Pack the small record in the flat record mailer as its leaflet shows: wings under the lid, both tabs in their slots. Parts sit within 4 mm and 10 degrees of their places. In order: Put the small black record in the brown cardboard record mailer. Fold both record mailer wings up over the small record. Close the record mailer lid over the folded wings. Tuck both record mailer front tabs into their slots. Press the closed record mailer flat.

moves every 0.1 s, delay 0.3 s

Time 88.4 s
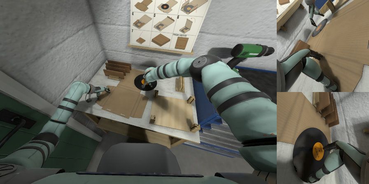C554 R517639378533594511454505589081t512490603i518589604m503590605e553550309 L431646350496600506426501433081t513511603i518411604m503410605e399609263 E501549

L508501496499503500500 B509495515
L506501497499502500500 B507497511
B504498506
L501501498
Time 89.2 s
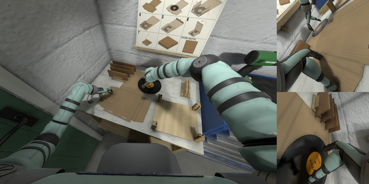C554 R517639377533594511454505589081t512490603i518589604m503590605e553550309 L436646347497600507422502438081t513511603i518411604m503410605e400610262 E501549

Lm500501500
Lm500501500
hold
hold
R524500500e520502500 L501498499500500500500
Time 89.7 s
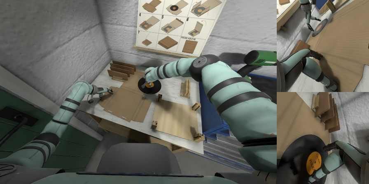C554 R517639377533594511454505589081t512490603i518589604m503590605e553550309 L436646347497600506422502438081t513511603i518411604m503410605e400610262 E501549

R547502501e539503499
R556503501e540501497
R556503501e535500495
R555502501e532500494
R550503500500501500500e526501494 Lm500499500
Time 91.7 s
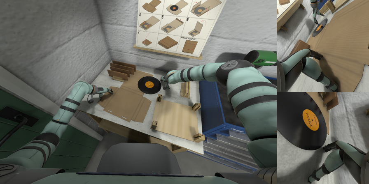C554 R552645379533594511455505589081t512490603i518589604m503590605e577553306 L436646347497600506422502438081t513511603i518411604m503410605e400610262 E501549

R499498498
R495498496
R490498494
R484499492
R479499490
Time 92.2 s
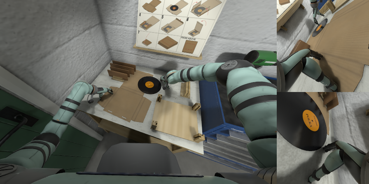C554 R552645378533594511455505589081t512490603i518589604m503590605e576553306 L436646347497600506422502438081t513511603i518411604m504410605e400610262 E501549

R478498490
R478498490
R478499490
R478499490 Lm499500500
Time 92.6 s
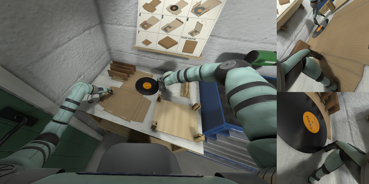C554 R544645375533594511455505589081t512490603i518589604m503590605e575553307 L436646347497600506422502438081t513511603i518411604m504410605e400610262 E501549

R478498490e488499502
R479498490e486499503
R484498492
R489498494
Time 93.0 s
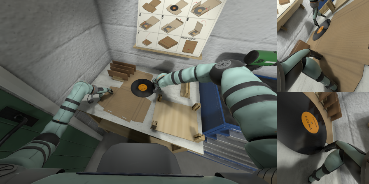C554 R534645371533594511455505589081t512490603i518589604m503590605e571553307 L436646347497600506422502438081t513511603i518411604m504410605e400610262 E501549

R495498497
R499499498 Lm500501500
hold
hold
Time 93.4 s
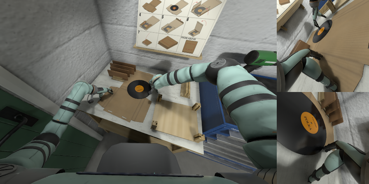C554 R528645369533594511455505589081t512490603i518589604m503590605e568553308 L436646347497600506422502438081t513511603i518411604m503410605e400610262 E501549

R498495507
R495493514
R489496517
R485500517
R489501510
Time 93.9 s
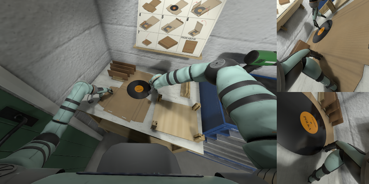C554 R527645370533594511455505589081t512490603i518589604m503590605e566553308 L436646347497600506422502438081t513511603i518411604m503411605e400610262 E501549

Lt500499500m500500501
R500499498
hold
hold
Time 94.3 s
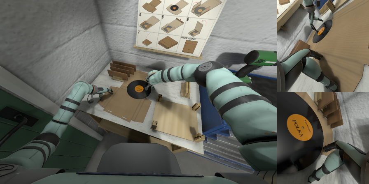C554 R522645377533594510455506589081t512490603i518589604m503590605e559556309 L436646347497600506422502438081t513511603i518411604m503411605e400610262 E501549

Lt500501500
R500498498
R498498494 Lm500500499
R495499489
R490499484
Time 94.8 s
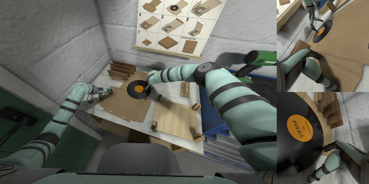C554 R522645377533594511455505589081t512490603i518589604m503590605e559556309 L436646347497600506422502438081t513510603i518411604m503411606e400610262 E501549

R485498480
R483498479e493496501 Lm501499500
R483499478e491496501 Lt500499500
R483499478
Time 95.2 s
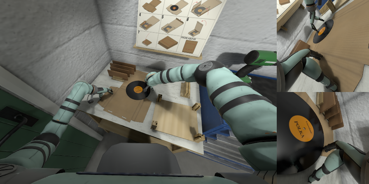C554 R519645373533594511455505589081t512490603i517589604m503590605e559555309 L436646347497600506422502438081t513511603i518411604m503411605e400610262 E501549

R483499479
R483499479
R484499480 Lm499500500
R488499484
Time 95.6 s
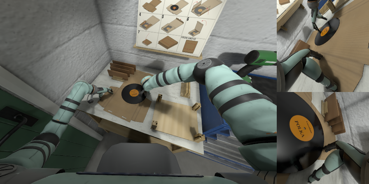C554 R511644364533594511455505589081t512490603i518589604m503590605e556553309 L436646347497600506422502438081t513511603i518411604m504410605e400610262 E501549

R492498489 Lm499501501
R496498494
hold
R501499499
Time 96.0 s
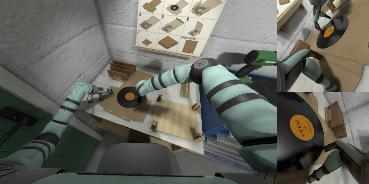C554 R504645356533594511455505589081t512490603i517589604m503590605e553553309 L436646347497600506422502438081t513511603i518411604m504410605e400610262 E501549

hold
hold
Ri501499500
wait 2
R502499499i501500500 Lm500501500
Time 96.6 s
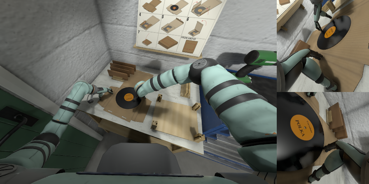C554 R503645354533594511455505589081t512490603i518589604m503590605e553553309 L436645347497600506422502438081t513510603i518411604m503410606e400610262 E501549

hold
hold
hold
hold
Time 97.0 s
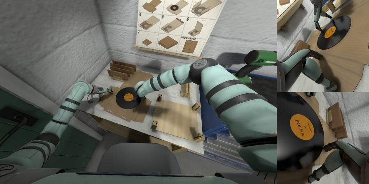C554 R503645354533594511455505589081t512490603i518589604m503590605e553553309 L436645347497600506422502438081t513510603i518411604m503410605e400610262 E501549

hold
Ri500499500
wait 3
Ri499497501
Ri499496501
Ri499494502
Ri500494502
Ri500493502
R501499499
Ri500494501
Ri501494501
hold
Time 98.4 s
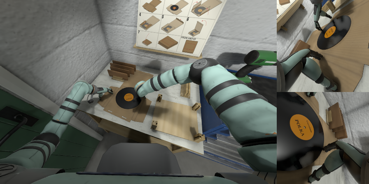C554 R503644354533594511455505589081t512490603i517584605m503590605e553553309 L436646347497600506422502438081t513510603i518411604m503410605e400610262 E501549

Ri501495501 Lm501502500
Ri501495501
hold
Ri501494501 Lm500501500
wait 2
Ri501494502
Ri501493502
Ri502494501
hold
Ri502496500
Ri502497500 Lt500500499m499500500
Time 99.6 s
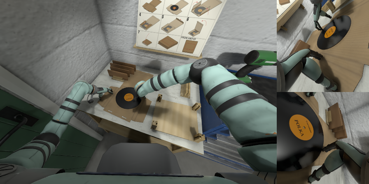C554 R503644355532594511455505589081t512490603i517580607m503590605e553553309 L436646347497600506422502438081t513510603i518411604m504411605e400610262 E501549

hold
Ri501497501 Lt500501500
Ri501496501 Lt500501501
hold
hold
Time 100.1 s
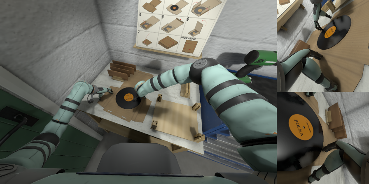C554 R503644355532594512455505589081t513490603i518580606m503590605e553553309 L436646347497600506422502438081t513510602i518411604m503411605e400610262 E501549

Ri501497501 Lm500500501
Lt500499500
Ri501497500
Ri501498500
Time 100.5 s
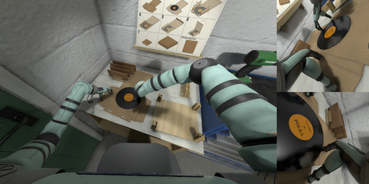C554 R503644355532594512455505589081t513490603i517580607m503590605e553553309 L436645347497600506422502438081t513511603i518411604m503411605e400610262 E501549

Lm501499500
Ri501498500
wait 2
Ri501497501
Ri501496501
Lm500499499
R501500499i501497501
R500499501
R498498504
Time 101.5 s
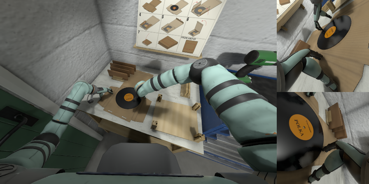C554 R503644355533594511455505589081t513490603i517580606m503590605e553553309 L436645347497600506422502438081t513510603i518411604m504410606e400610262 E501549

R496499506
R493501505i501502499 Lm500501500
R493501499i501504499
R493501493i502506499
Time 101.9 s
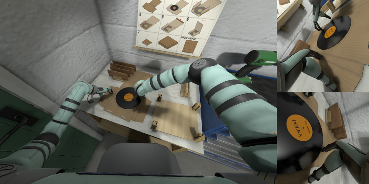C554 R502644356533594511455505589081t513490603i518577607m503590605e552553309 L436646347497600506422502438081t513510603i518411604m504410605e400610262 E501549

R491500487
R489500483e491498499
R488500482i502500500 Lm500500501
R489500482
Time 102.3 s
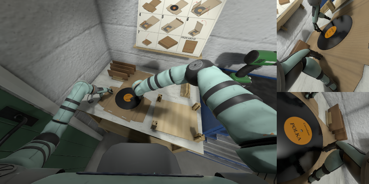C554 R499644355533594511455505589081t513490603i517581606m503590605e550554309 L436646347497600506422502438081t513510603i518411604m504410605e400610262 E501549

R491500485
R494500489
Ri501498500
R500499497
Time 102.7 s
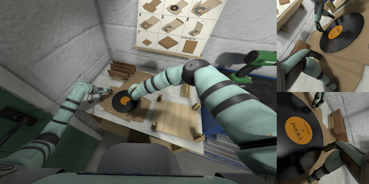C554 R494644349533594512455505589081t513490603i518583606m503590605e546553309 L436646347497600506422502438081t513510603i518411604m503410605e400610262 E501549

Ri501497501
R500499498i501496501
Lm500499499
Ri501496501
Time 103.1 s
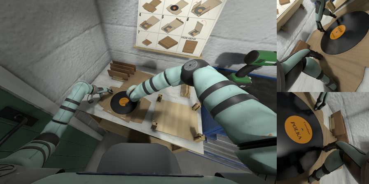C554 R493645347533594511455505589081t513490603i518583605m503590605e545554308 L436646347497600506422502438081t513510603i518411604m503411606e400610262 E501549

Ri501496501
hold
Ri501496501
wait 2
Lm500500501
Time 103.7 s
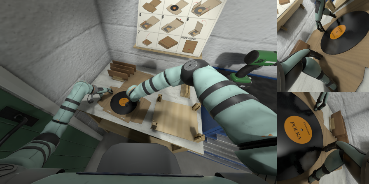C554 R493644347533594511455505589081t513490603i517582606m503590605e545554308 L436646347497600506422502438081t513510603i518411604m503410605e400610262 E501549

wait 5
Ri501497500
hold
hold
hold
Ri501495501
Lm500499499
Ri501494502
hold
hold
hold
Ri501496500
Ri501497500
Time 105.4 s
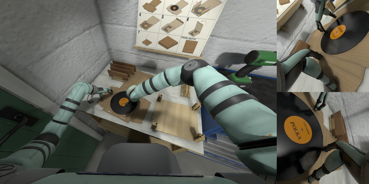C554 R493644347533594511455505589081t513490603i517581606m503590605e545554308 L436646347497600506422502438081t513510603i518411604m503410605e400610262 E501549

Ri501498500 Lm500500501
hold
hold
Lm500501500
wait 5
Lm500501500
Ri501497501
hold
Lm500501500
Ri501497500
Ri501498500
hold
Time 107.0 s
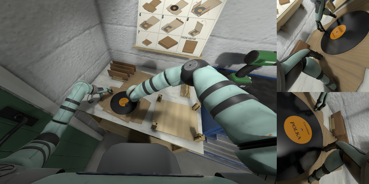C554 R493644347533594511455505589081t513490603i517581606m503590605e545554308 L436646347497600506422502438081t513510603i518411604m503410605e400610262 E501549

hold
hold
Lm500501501
hold
hold
hold
Ri501497501
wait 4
Ri501498500
Lm501500499
Ri501499500
hold
hold
hold
Ri501498500 Lm500500501
hold
hold
hold
Ri500497501
Ri500496501 Lm499500500
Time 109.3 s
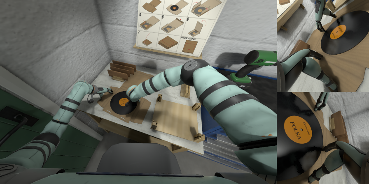C554 R493644347533594511455505589081t513490603i518581606m503590605e545554308 L436646347497600506422502438081t513510603i518411604m504411605e400610262 E501549

hold
R500497499i501495501
R498493499500502500500
R492490501500502501500
R482492506498500503500i500508499
R474495510497498505500i500511498
R472495512497498507500i500510498
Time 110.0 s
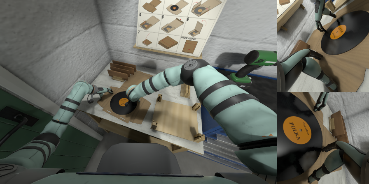C554 R492643347533594511456505590081t513490603i518577607m503590605e545553308 L436646347497600506422502438081t513510603i518411604m503411605e400610262 E501549

R469498509498498506500i500505498e479512494
R461502504
R464504500
R482504498e486518491
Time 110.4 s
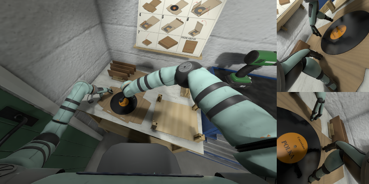C554 R481641351526596507455506589081t513490603i518587605m503590605e540555307 L436646347497600506422502438081t513510603i518411604m503410605e400610262 E501549

R497503498e499513497 Lm500499500
R502503499
R502502498
hold
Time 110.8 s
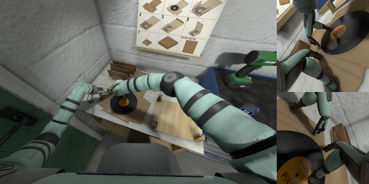C554 R468643352524597506454506589081t513490603i518586605m503590605e529563303 L436646347497600506422502438081t513510603i518411604m503410605e401610262 E501549

Ri500504499 Lm500500499
Ri500505499
Ri500505498 Lm500501500
Ri500503499
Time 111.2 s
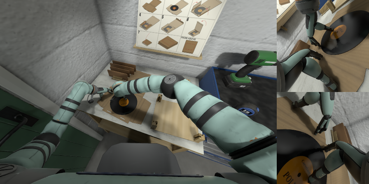C554 R468645351524597507454505588081t513490603i518586605m503590605e529564302 L436646347497600506422502438081t513510603i518411604m503410605e400610262 E501549

R502498497i500501500
R502498496i500499501
R502498496
R502498497
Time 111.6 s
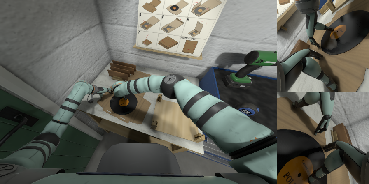C554 R468645351524597507454505588081t513490603i518591604m503590605e529564302 L436646347497600506422502438081t513510603i518411604m503410605e400610262 E501549

hold
hold
R501499498500501500500 L501499499
R500499498 L501500499m501500501
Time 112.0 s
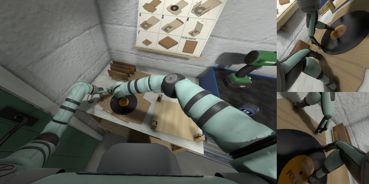C554 R469645350524597507454505588081t512490603i518589604m503590605e530564303 L436646347497600506422502438081t513510603i518411604m503410605e400610262 E501549

R501499497500501500500
R502499496
R502499497
R502499497
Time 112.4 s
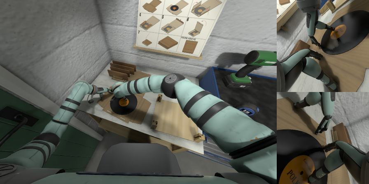C554 R468645350524597507455505589081t512490603i518590604m503590605e530564303 L436646347497600507422502438081t513510603i518411604m503410605e400610262 E501549

Ri500498501
R501498498 Lt500500499
Ri500497501 Lm501500500
Lt500501499
